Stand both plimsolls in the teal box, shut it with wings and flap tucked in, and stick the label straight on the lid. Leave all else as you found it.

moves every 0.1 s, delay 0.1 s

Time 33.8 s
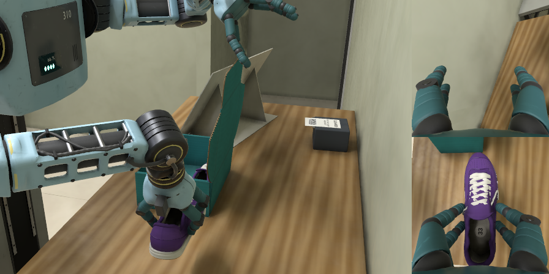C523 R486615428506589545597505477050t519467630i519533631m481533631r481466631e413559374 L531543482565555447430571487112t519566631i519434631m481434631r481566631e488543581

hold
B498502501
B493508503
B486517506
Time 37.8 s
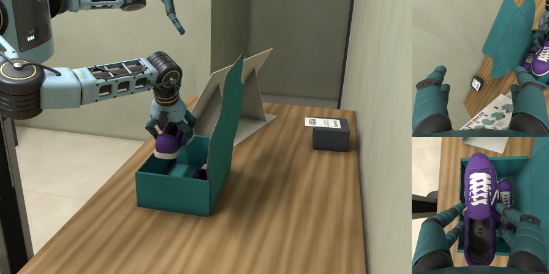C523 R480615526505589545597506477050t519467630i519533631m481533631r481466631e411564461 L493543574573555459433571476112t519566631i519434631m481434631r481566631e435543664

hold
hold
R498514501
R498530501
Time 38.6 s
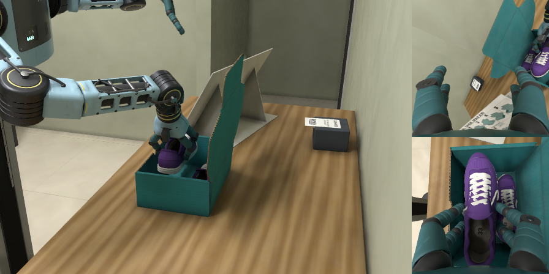C523 R480628526506589545597506475050t519467630i519533631m481533631r481466631e411569463 L493543574573555459433571476112t519566631i519434631m481434631r481566631e435543664

R496534501
R497529500
R498525500
R498521500t500512498i500479495m500479495r500520496
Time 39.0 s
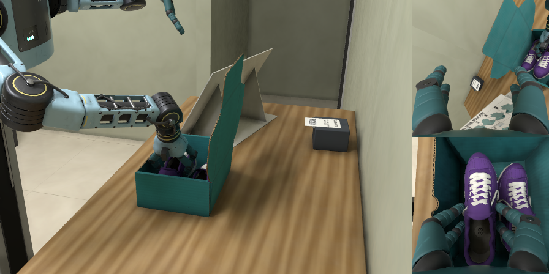C523 R480640527506589545597506475050t519467630i519533631m481533631r481466631e411573466 L493543574573555459433571476112t519566631i519434631m481434631r481566631e435543664

R498515500t500504499i500493499m500493499r500507499
R498509500t500499500i500501500m500501500r500499500
Rt500497500i500503500m500503500r500497500
Rt500496500i500504500m500504500r500496500
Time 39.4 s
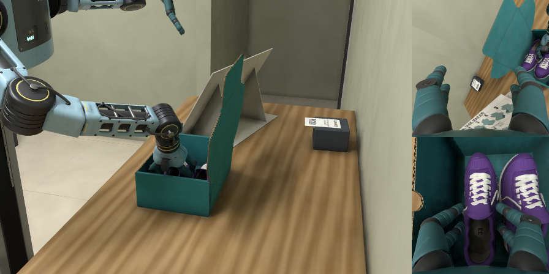C523 R479646527507589545597505475052t519466630i519534631m481534631r481465631e410575468 L493543574573555459433571476112t519566631i519434631m481434631r481566631e435543664

hold
Ri500502500r500499500
hold
Rm500502500
R499493500 L506506498501502503500t500488500i500512500m500512500r500488500
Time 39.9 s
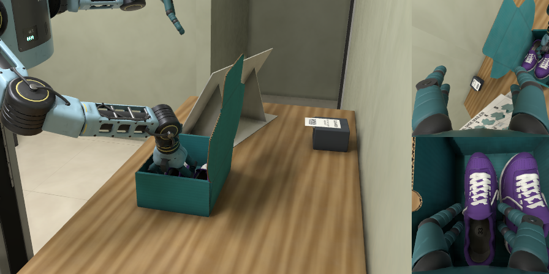C523 R479647527507589545597505475059t519463630i519537631m481537631r481462631e410576468 L493543574573555459433571476112t519566631i519434631m481434631r481566631e435543664

R499482500 L519517495503504508500
R500469500 L534529492506507514500t500489500i500511500m500511500r500489500
R500458500m500499500 L545536491507509517500t500489499i500510499m500510499r500490499
R499452499499500500500m500499500 L550541492508511519500t500489500i500511500m500511500r500489500
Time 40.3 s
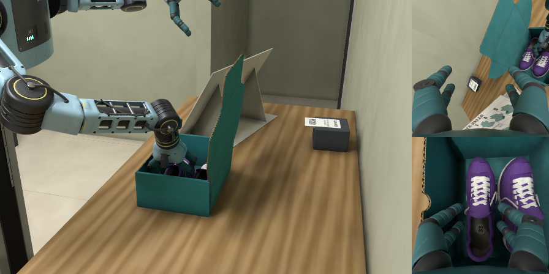C523 R480642527507589545597505475059t519463630i519538631m481538631r481462631e410574466 L498548572567561458427566481094t519555631i519445631m481445631r481555631e437544661

R500447497e503478487 L552543494507511520500t500489500i500511500m500511500r500489500
R501447491498501498500t500512501i500488500m500488500r500512500 L551545494507512520500t500488500i500512500m500512500r500488500
R503449482497501497500 L549547493506512520500t500488500i500512500m500511500r500489500
R505452470496502496500t500512500i500488500m500488500r500512500 L542547492506511519500t500488500i500511500m500511500r500489500
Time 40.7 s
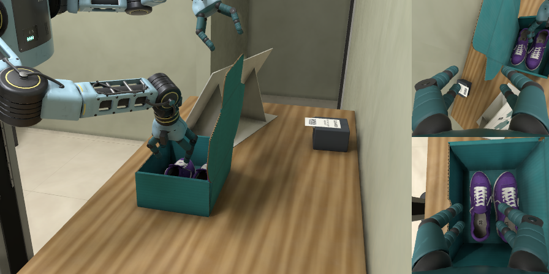C523 R480626526508589544597503474056t519464631i519536631m481536631r481463631e410567461 L515562570545578457412548496069t519542631i519456631m481456631r481544631e443545648

R505453460495502495500t500502500i500497500m500497500r500503500 L531545492505510516500t500488500i500512500m500512500r500488500
R506452453495502494500t500507498i500489498m500488497r500511498 L518536494504507511500t500488500i500512500m500512500r500488500
R505452451495502494500t500501500i500498500m500498500r500502500 L507521497502504506500t500495500i500512500m500512500r500488500
R507451451496502495500t500507499i500490498m500489498r500510498 L500509500t500495500i500505500m500505500r500495500
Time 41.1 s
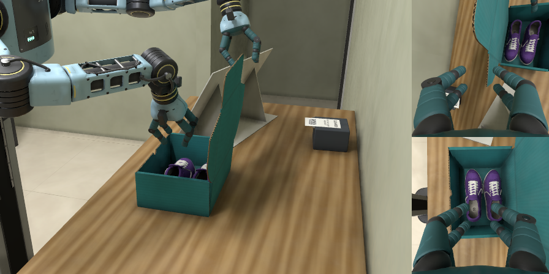C523 R482610514515591539596496472035t519475631i519526631m481526631r481474631e407560455 L527578567522588458405529510041t519527631i519469631m481469631r481531631e448543625

R510451452496503495500t500501501i500500501m500500501r500500501 Li500505500m500506500r500495500
R516452454496503495500t500505499i500491498m500492498r500508498 L498500502t500491498i500511497m500511497r500489497
R523453457496503495500t500499501i500503501m500503501r500498501 Lt500499499i500502499m500502499r500498499
R531456460497503495500e514480506 Lt500501500m500501500r500499500
